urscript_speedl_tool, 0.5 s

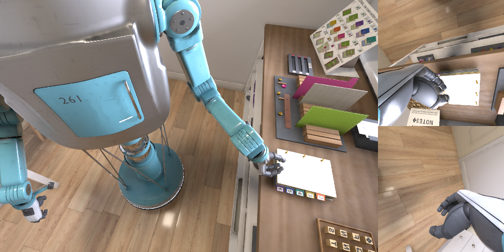R -649 845 131, -35 84 42, 5 46 -89, 40, tips 15 19 125, 21 74 125, 4 75 126. L 321 589 227, 95 29 12, 21 -87 43, 12, tips 15 -33 124, 21 -60 125, 5 -61 126. Base. Camera 1464, 0 84 55, 100 0 0

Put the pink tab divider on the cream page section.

speedl(in_tool([0.000, 0.000, 0.000, 0.00, 0.00, 0.00]), a=5) # right
rq_move(147) # right
set_thumb([0.000, 0.000, 0.000]) # right
set_index([0.000, 0.000, 0.000]) # right
set_middle([0.000, 0.000, 0.000]) # right
speedl(in_tool([-0.030, 0.151, 0.095, 0.44, -0.03, -0.56]), a=5) # left
rq_move(222) # left
set_thumb([0.000, 0.000, 0.000]) # left
set_index([0.000, 0.000, 0.000]) # left
set_middle([0.000, 0.000, 0.000]) # left
set_base([0.000, 0.000, 0.000])
